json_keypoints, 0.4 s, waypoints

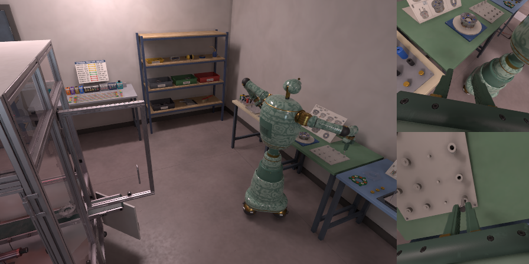R 523 -376 951, 0 0 -100, 100 -2 0, 12. L 184 463 1079, 38 -66 -65, -86 -51 0, 40. Base. Camera -1528 -1557 2198, 35 80 -49, 92 -40 0
{"right": {"points": [523.0, -375.9, 1070.5, 507.4, -376.0, 950.5, 539.6, -376.7, 950.6]}, "left": {"points": [137.4, 541.8, 1156.2, 157.7, 447.6, 1078.7, 209.4, 477.9, 1078.6]}, "base": [0.0, 0.0, 0.000]}

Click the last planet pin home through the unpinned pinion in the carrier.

{"right": {"points": [487.2, -226.3, 1093.2, 477.2, -226.4, 973.2, 497.2, -226.9, 973.2]}, "left": {"points": [137.5, 542.0, 1156.1, 157.8, 447.8, 1078.5, 209.5, 478.1, 1078.4]}}
